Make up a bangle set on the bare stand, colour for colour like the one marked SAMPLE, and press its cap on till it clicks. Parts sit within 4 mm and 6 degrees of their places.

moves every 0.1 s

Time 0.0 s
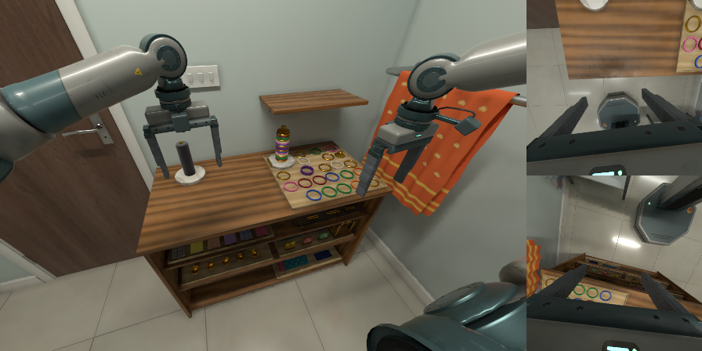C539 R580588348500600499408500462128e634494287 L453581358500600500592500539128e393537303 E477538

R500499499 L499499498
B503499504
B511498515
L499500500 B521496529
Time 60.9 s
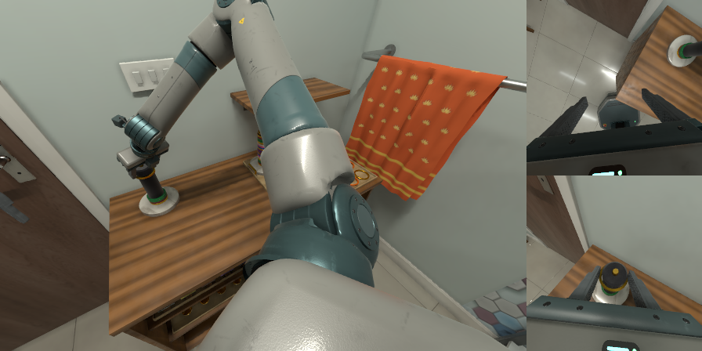C542 R394615383448577537558500581065e493506376 L378580291500600500540500591128e373536210 E434541

R501556499
R501553498
R501547498
R501534499
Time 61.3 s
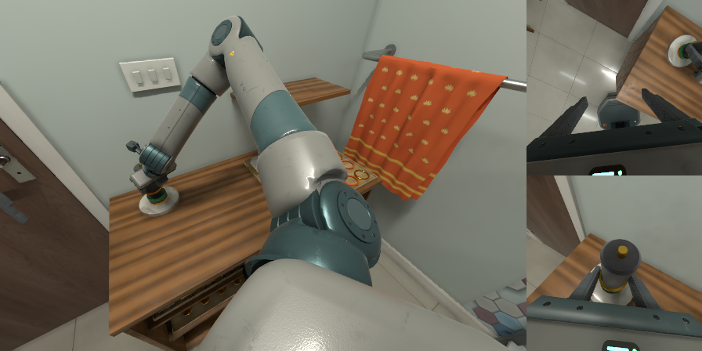C542 R395633383448577537558500581065e487521381 L378580291500600500540500591128e373536209 E434541

R501523499500500500523
hold
R501504498
hold
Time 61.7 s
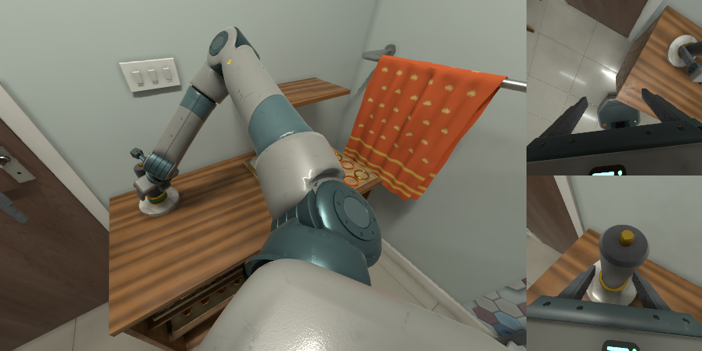C542 R395638383448577537558500581088e485525382 L378580291500600500540500591128e373536209 E434541

hold
hold
R510493492
R522486484e516495504
R535479475e526492506
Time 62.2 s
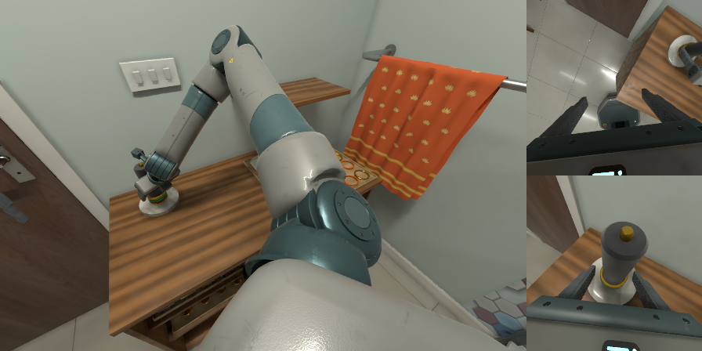C542 R398636380448577537558500581088e488524382 L378580291500600500540500591128e373536209 E434541

R544476473
R551481485500502500500
R555489501500504500500
R555499519500506500500
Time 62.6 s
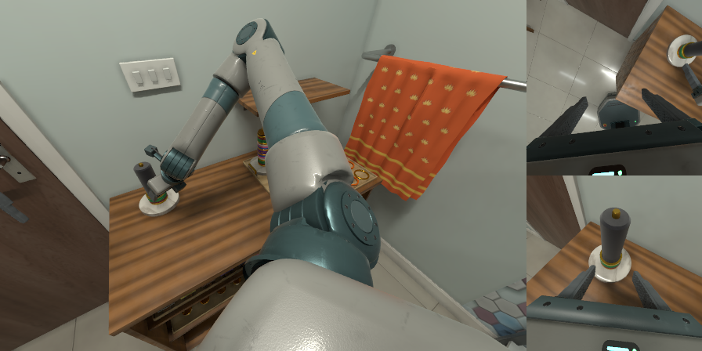C542 R414630375448576538560500580088e502522386 L378580291500600500540500591128e373536210 E434541

R555505531500507500488e563518513
R554508536500507500500e568523511
R554508535500506500500e570526506
R548507529501506499500e563525503
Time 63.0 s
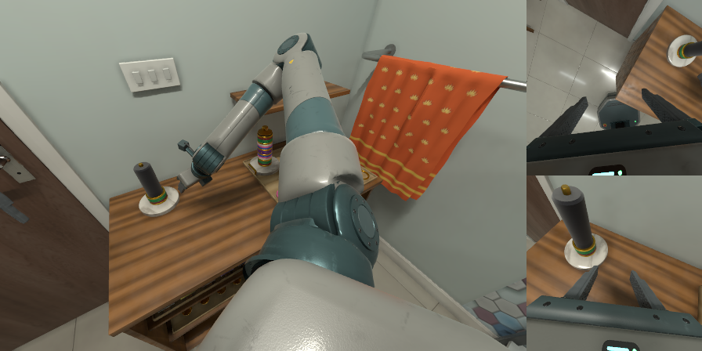C542 R434632387451576542566501575076e528530389 L378580291500600500540500591128e372536209 E434541

R542505524501505499500e556524499
R538505520501505499500e543514496
R538504519500504500500e530492492
R540504519500505500500e516472490
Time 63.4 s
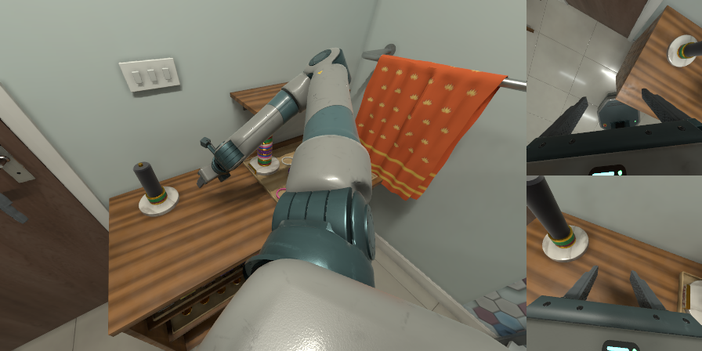C542 R448635395454577544570501572076e545535388 L378580291500600500540500591128e372536209 E434541

R544502521501505500500e512465488
R551503522501506499500e515467486
R557503524500506499500e520470484
R562503524500506499500
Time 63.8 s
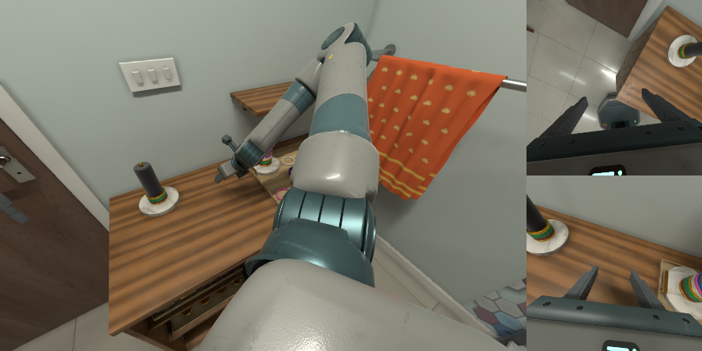C542 R465636403456576547574501567076e552522383 L378580291500600500540500591128e372536209 E434541

R563503522500506499500
R564503519500506499500
R564502518500506499500
R564501517500506499500
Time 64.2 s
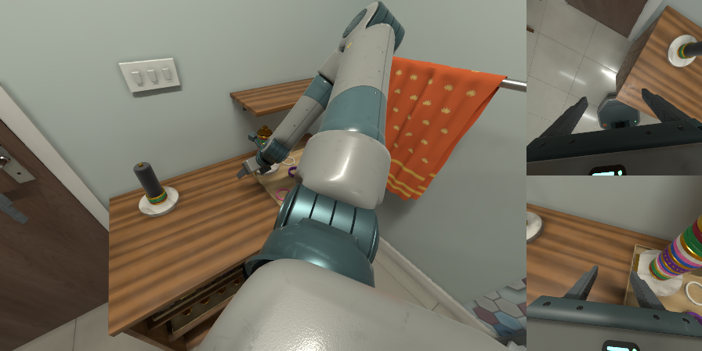C542 R487637410459577550578501562076e561515376 L378580291500600500540500591128e372536209 E434541

R564500518500506499500
R563500519500506499500
R562501522500507499500
R561501526500509500500
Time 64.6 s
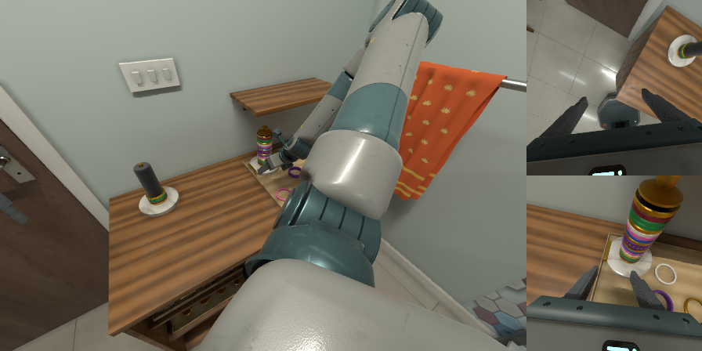C542 R509638418464577553583501556076e572511368 L378580291500600500540500591128e372536209 E434541

R558501531500511500500
R554500538501513499500
R547500544501515499500
R535500552500518499500
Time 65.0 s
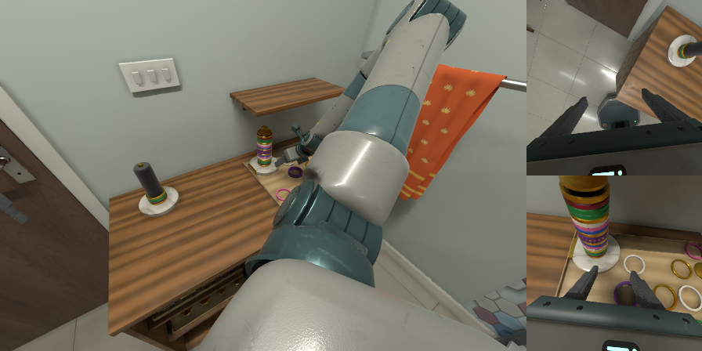C542 R528639431472577558590501543076e577512365 L378580291500600500540500591128e372536210 E434541

R524501555500519500500
R512508545500516500500
R505515530501511500500
R501513514501506499500
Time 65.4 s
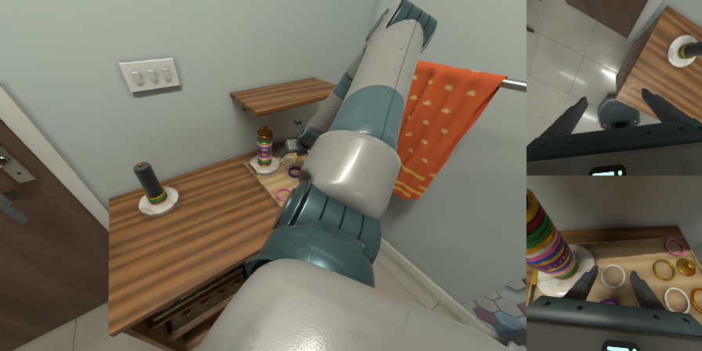C542 R535641447483577562597501525076e570515371 L378580291500600500540500591128e372536209 E434541

hold
hold
hold
hold
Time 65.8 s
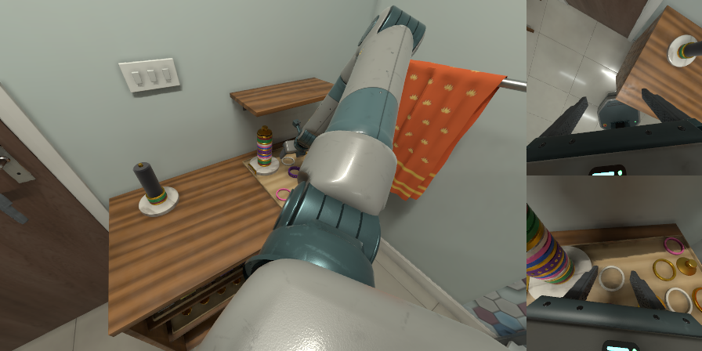C542 R535643449485577562597500523076e568516373 L378580291500600500540500591128e372536209 E434541

hold
hold
R499500501
R498503502
R498509502
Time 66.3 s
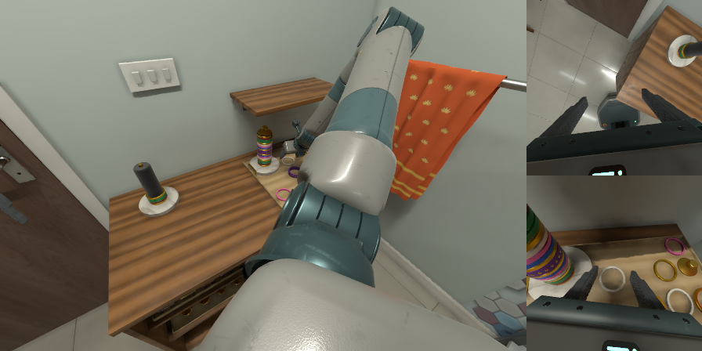C542 R534644449485577562597500523076e568517374 L378580291500600500540500591128e372536209 E434541

R499514500
R500514499
R500512499
R500506499
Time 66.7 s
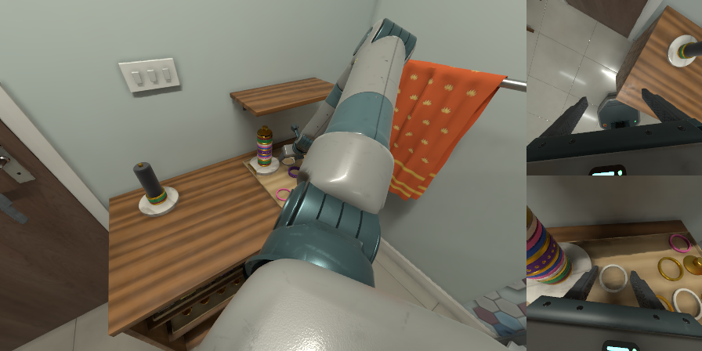C542 R534649449485577562597500523076e568522375 L378580291500600500540500591128e372536209 E434541

hold
hold
R501499499500500500485
hold
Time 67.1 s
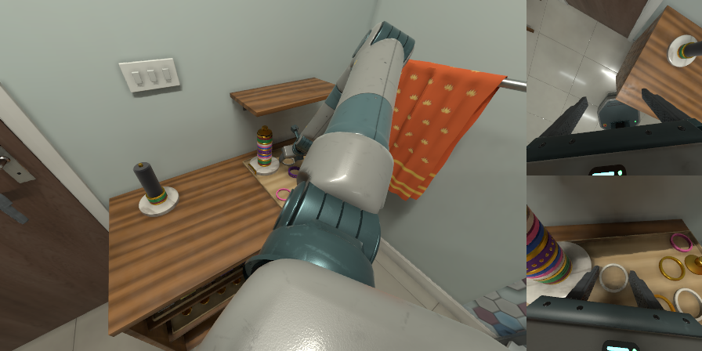C542 R534650450485577562597500523065e568522376 L378580291500600500540500591128e372536209 E434541

hold
hold
R500496498500500501495
R501484496
R501472490500497500500
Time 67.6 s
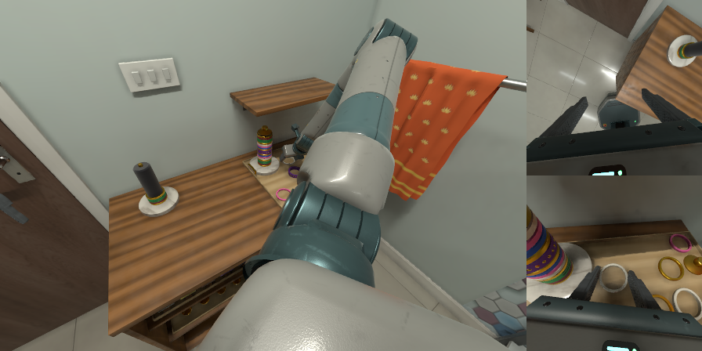C542 R534647449485577562597500523065e568521375 L378580291500600500540500591128e372536209 E434541

R499470471500491500500
R494476452500484500500
R484480442500481500500
R473479442500481500500e519483478
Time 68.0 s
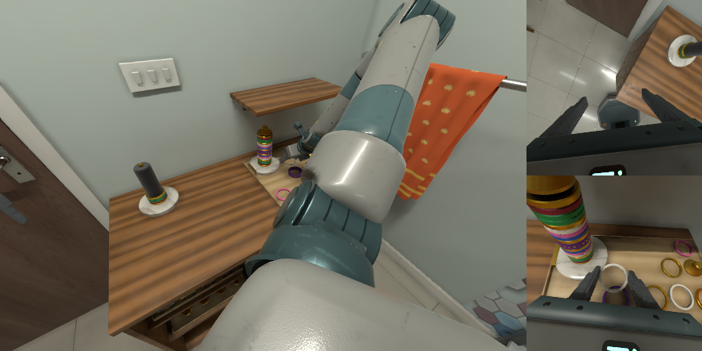C542 R530639434474577559592500540065e575512367 L378580291500600500540500591128e372536209 E434541

R461477449500484500500e505479485
R452474457500486501500e491478492
R446473466499489501500e477476499
R443472472499491500500e469476503
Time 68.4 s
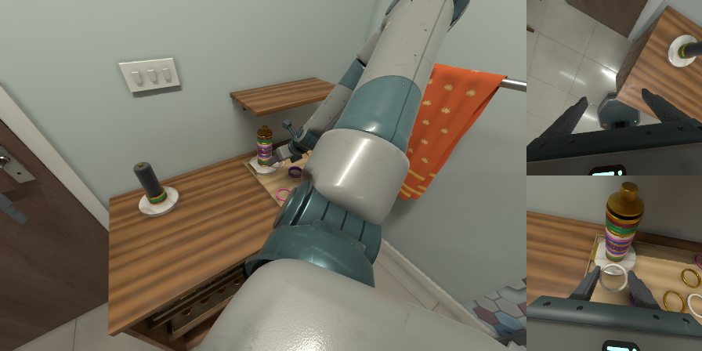C542 R513630419465577554584500554065e573504363 L377580291500600500540500591128e372536210 E434541

R441471477500493500500e463476505
R441471481500495501500
R440471484500496501500
R439472486500497501500
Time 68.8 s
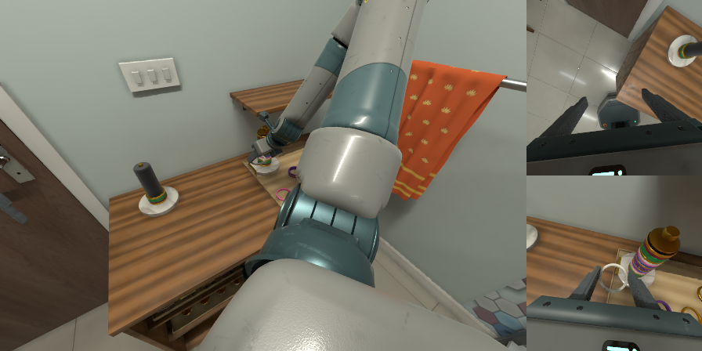C542 R492620413462577552581500559065e559494364 L378580291500600500540500591128e372536209 E434541

R438473486500497501500
R439473487500497501500
R439474486500496501500
R438475484500496501500
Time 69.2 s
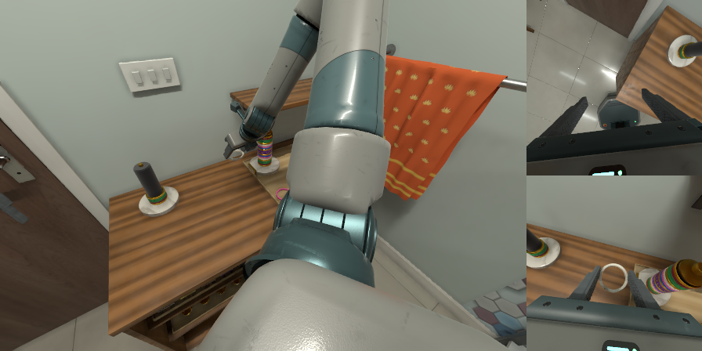C542 R470611409461577550579500562065e540485364 L378580291500600500540500591128e372536209 E434541

R438477483500496501500e453486495
R437478482500496501500e462493498
R438479481500495501500e470499501
R438480480500494501500e472502503
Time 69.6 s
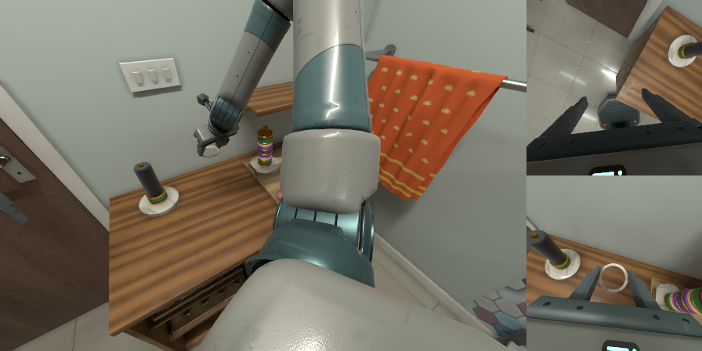C542 R447604403458577548576500565065e525481362 L378580291500600500540500591128e373536210 E434541

R438482479500494501500e472505505
R437483477500494500500e471509507
R437485476500494500500e472512509
R437486475500493501500e472516512
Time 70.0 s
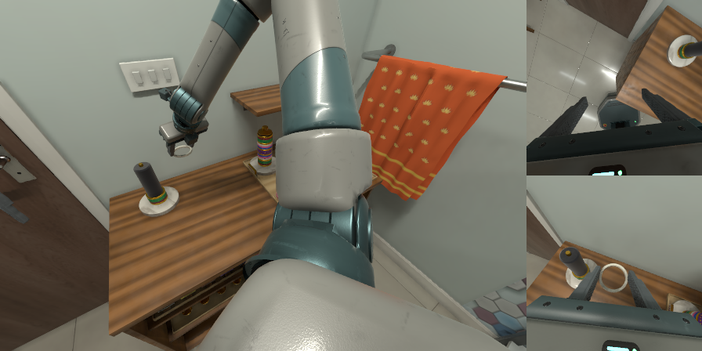C542 R425598396456577545571499570065e514483363 L378580291500600500540500591128e373536210 E434541

R438488474500493501500e472520514
R439490473500492501500e471524517
R442495473500492501500e470530519
R447500474500493501500e471534521
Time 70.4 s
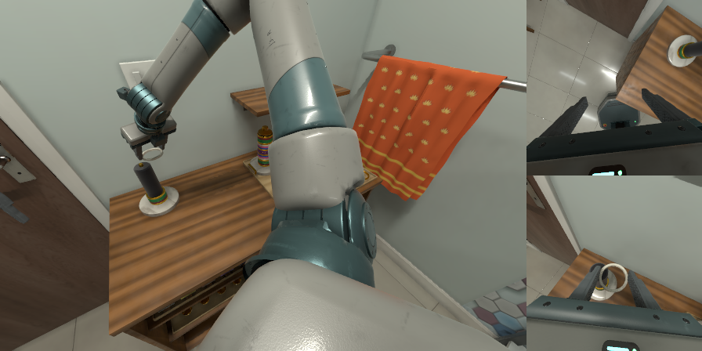C542 R403596386452577541564499577065e504490368 L378580291500600500540500591128e373536210 E434541

R462509481500495501500e477538522
R478515489e485536521
R491513495500498502500
R498507498
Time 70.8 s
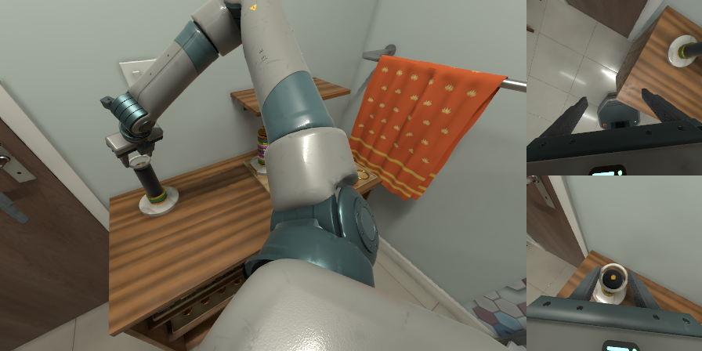C542 R395600383449577539562500579065e498501374 L378580291500600500540500591128e373536209 E434541

hold
R501499498
hold
hold
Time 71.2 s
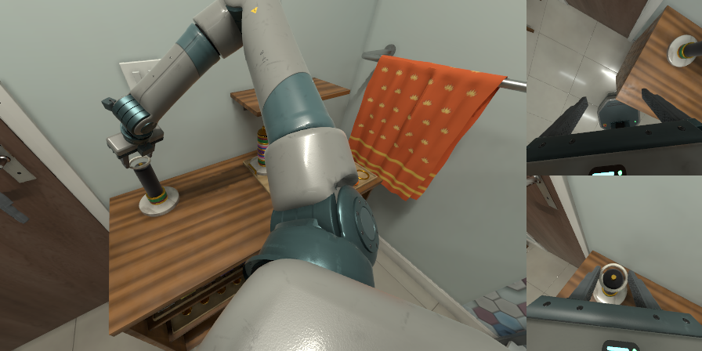C542 R395601383449577539561501579065e498502375 L378580291500600500540500591128e373536210 E434541

R500504500
R500508500
R500513500
R500516499
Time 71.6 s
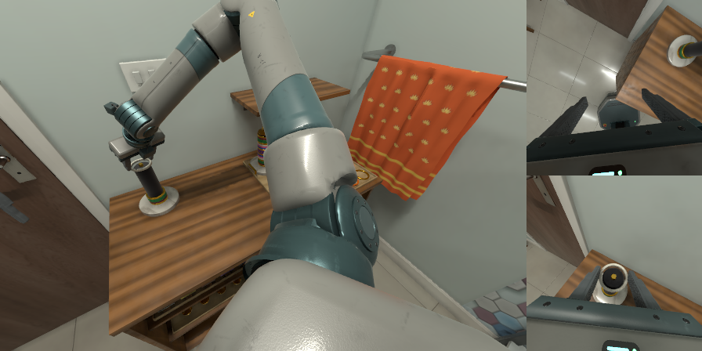C542 R394604383449577539561500579065e497504376 L378580291500600500540500591128e373536210 E434541

R500526499
R501538498
R501548499e480536512
R500553499e480541513
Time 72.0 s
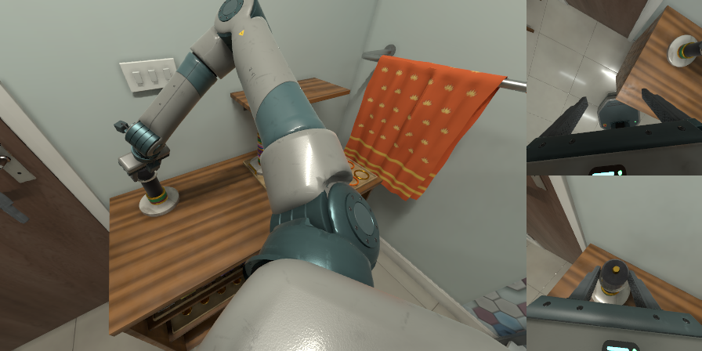C542 R394619383449577539561500579065e492511379 L378580291500600500540500591128e373536210 E434541

R500551499e481541511
R501545499e483536508
R501532498e487527505
R501521498500500500523e491519503
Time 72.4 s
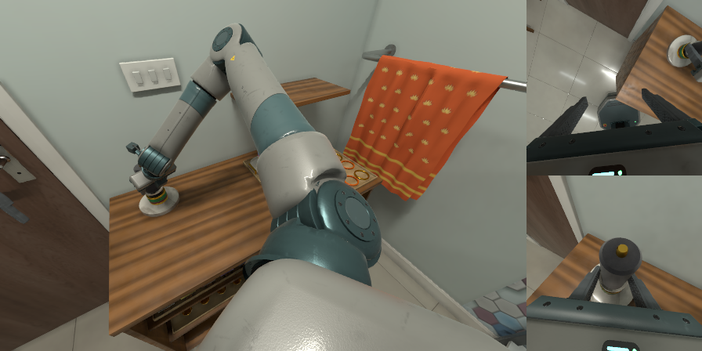C542 R394634383449577539561500579065e487524382 L378580291500600500540500591128e373536209 E434541

R501511498
hold
hold
hold
hold
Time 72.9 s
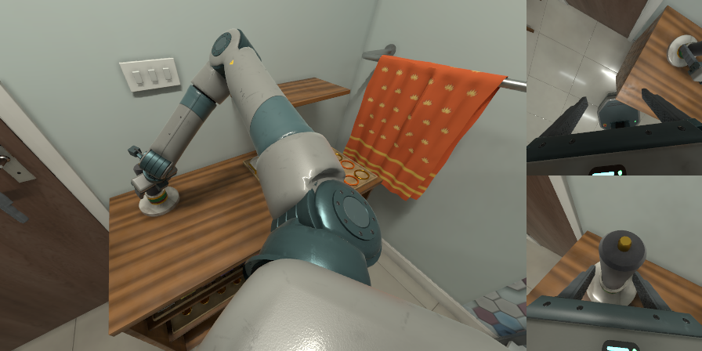C542 R394636383449577539562500579088e486526382 L378580291500600500540500591128e373536210 E434541

R511492491
R523485482
R537478473
R546476471500501500500e530490506
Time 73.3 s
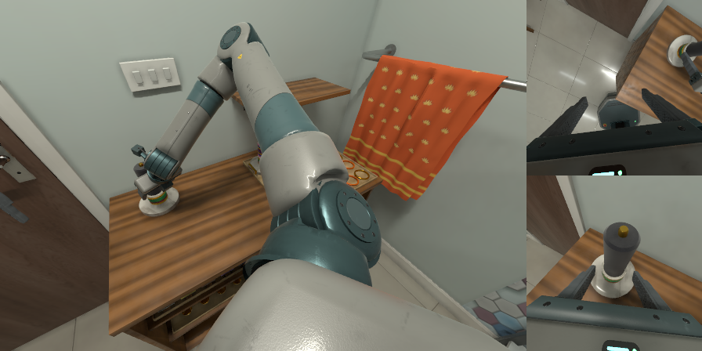C542 R403631377449577539561501579088e491523383 L378580291500600500540500591128e373536209 E434541

R553484485500503500500
R557494503500505500500
R558505522500507500500
R557511532500508499491e561522513
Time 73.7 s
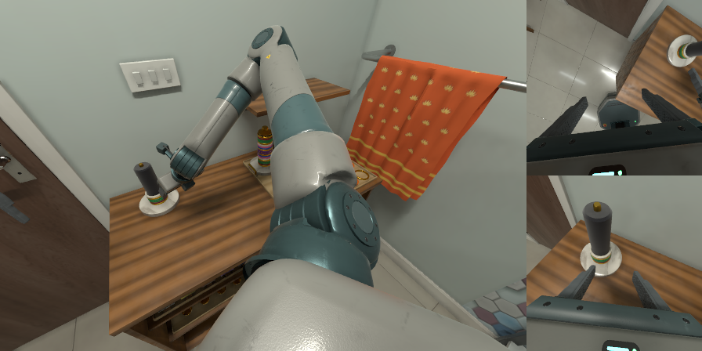C542 R423630379451576542566501575088e508525388 L378580291500600500540500591128e373536210 E434541

R556513536500509499500
R555513536501509499500
R550511532501508500500
R545509527501507500500e562533500
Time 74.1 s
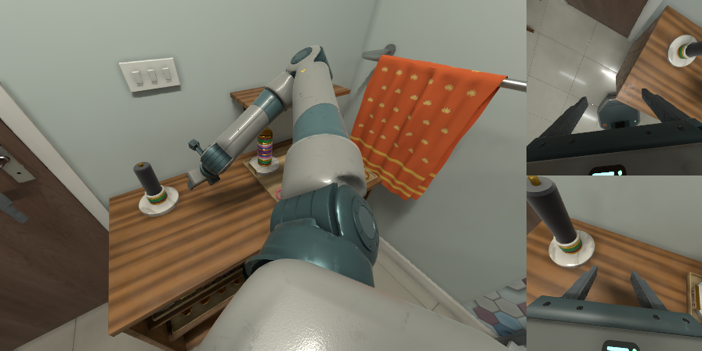C542 R441634391456577547573501568079e533535390 L378580291500600500540500591128e372536209 E434541

R540507523500506500500
R534506518500505500500e547529494
R528504514501505500500e526511494
R524503512501504499500e510486496
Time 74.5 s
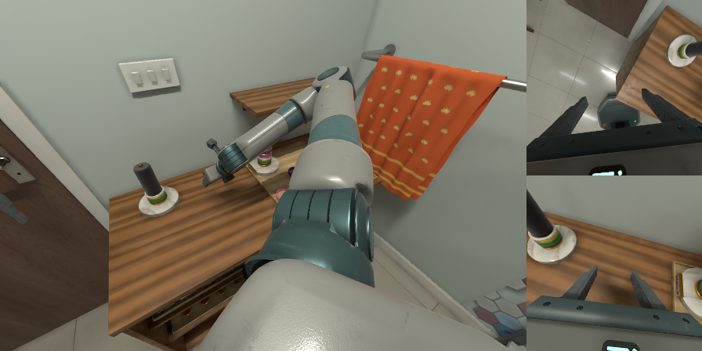C542 R452637397458576549577501564079e551545388 L378580291500600500540500591128e372536209 E434541

R524502511501504499500e501472496
R525502512500504499500e498467495
R536503516500505500500e501464491
R548504523500507500500e506461488
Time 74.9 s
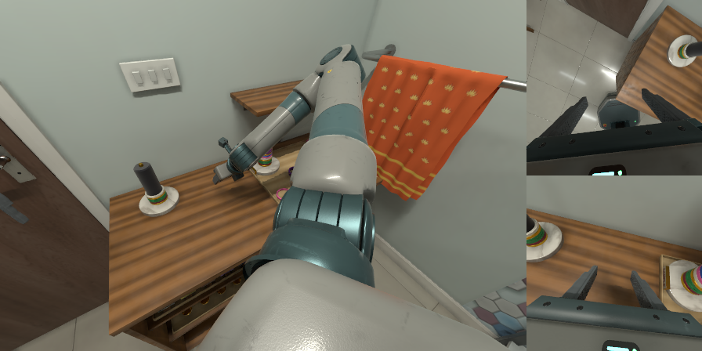C542 R463638403461577551580501560079e552534386 L378580291500600500540500591128e372536209 E434541

R559504526500509500500
R564504526500509499500
R566503523500509499500
R566502522500509499500
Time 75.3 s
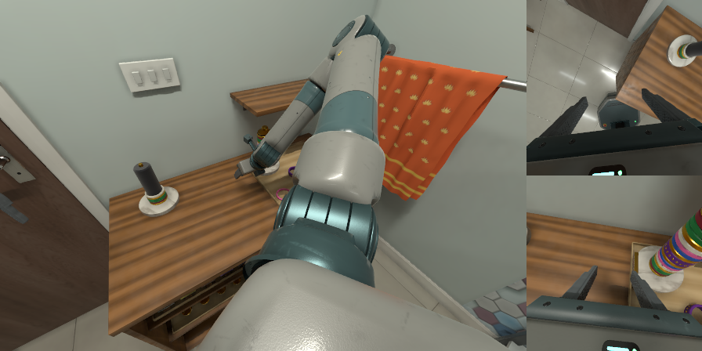C542 R485640412467577555586501551079e556520380 L378580291500600500540500591128e372536209 E434541

R566501520500510499500
R567500520501510499500
R566499520501510499500
R566498522500509500500
